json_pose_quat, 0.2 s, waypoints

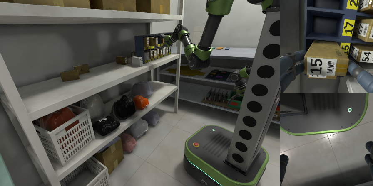R 32 -219 525, 0 0 -100, 100 0 0, 126, tips 0 -75 146, 12 74 147, -12 74 147. L 672 59 1006, 97 24 -5, -4 -2 -100, 63, tips 0 40 145, 12 -40 146, -12 -40 147. Base. Camera -274 957 1114, 74 -53 -41, -61 -79 -6
{"right": {"position": [0.032, -0.219, 0.525], "rotation": [0.000, -0.708, -0.707, 0.000], "gripper": 0.126, "thumb": [0.000, -0.075, 0.146], "index": [0.012, 0.074, 0.147], "middle": [-0.012, 0.074, 0.147]}, "left": {"position": [0.672, 0.059, 1.006], "rotation": [0.543, -0.571, 0.443, -0.426], "gripper": 0.063, "thumb": [0.000, 0.040, 0.145], "index": [0.012, -0.040, 0.146], "middle": [-0.012, -0.040, 0.147]}, "base": [0.000, 0.000, 0.000]}

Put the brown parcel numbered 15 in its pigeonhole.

{"right": {"rotation": [0.001, -0.708, -0.707, 0.001]}, "left": {"position": [0.703, 0.067, 1.004], "rotation": [0.543, -0.571, 0.444, -0.427], "gripper": 0.049, "thumb": [0.000, 0.031, 0.143], "index": [0.012, -0.031, 0.146], "middle": [-0.012, -0.031, 0.146]}}
